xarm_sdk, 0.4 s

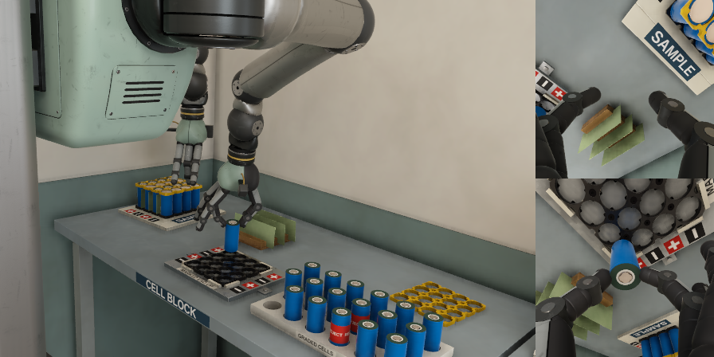R 483 125 104, 6 17 -98, -82 57 4, 25, tips 0 -22 144, 23 78 145, 0 21 146, -23 78 145. L 548 346 156, 0 0 -100, 78 62 0, 47, tips 0 34 145, 23 -100 132, 0 -32 147, -23 -100 132. Base. Camera -371 -715 511, 73 64 -25, 67 -74 5
right.set_servo_cartesian([483.2, 125.0, 104.4, 177.5, 10.1, -125.0])
right.set_gripper_position(171)
right.move_thumb(0.0, -21.7, 144.3)
right.move_index(23.0, 77.9, 145.2)
right.move_middle(0.0, 21.4, 146.1)
right.move_ring(-23.0, 77.9, 144.8)
left.set_servo_cartesian([548.0, 346.4, 156.0, 179.8, 0.1, 128.6])
left.set_gripper_position(320)
left.move_thumb(0.0, 33.5, 144.9)
left.move_index(23.0, -99.8, 131.7)
left.move_middle(0.0, -31.6, 146.8)
left.move_ring(-23.0, -99.7, 131.7)
base.move(0.0, 0.0, 0.0)

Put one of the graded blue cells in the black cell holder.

right.set_servo_cartesian([489.8, 133.0, 96.7, 177.3, 10.6, -125.1])
right.set_gripper_position(71)
right.move_thumb(0.0, 3.7, 132.6)
right.move_index(23.0, 78.1, 145.1)
right.move_middle(0.0, -16.7, 126.2)
left.set_servo_cartesian([548.1, 346.4, 156.0, 179.9, 0.1, 128.6])
left.set_gripper_position(319)
left.move_thumb(0.0, 33.3, 144.9)
left.move_index(23.0, -102.9, 128.7)
left.move_middle(0.0, -31.1, 147.0)
left.move_ring(-23.0, -102.8, 128.7)
base.move(0.1, 0.0, 0.0)
